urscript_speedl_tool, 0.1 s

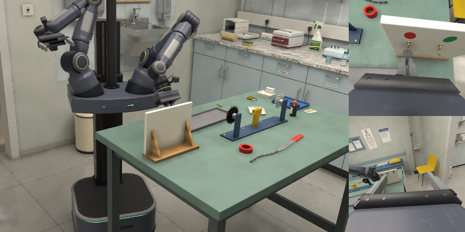R -487 352 1686, 57 7 -82, -82 12 -56, 110. L 34 603 1530, 39 81 -44, -75 0 -66, 7. Base. Camera 712, 2 36 93, 100 -6 0

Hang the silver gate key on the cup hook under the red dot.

speedl(in_tool([0.000, 0.000, 0.000, 0.00, 0.00, 0.00]), a=5) # right
rq_move(0) # right
speedl(in_tool([0.000, 0.000, 0.019, -0.02, 0.54, -0.01]), a=5) # left
rq_move(255) # left
set_base([0.000, 0.000, 0.00])
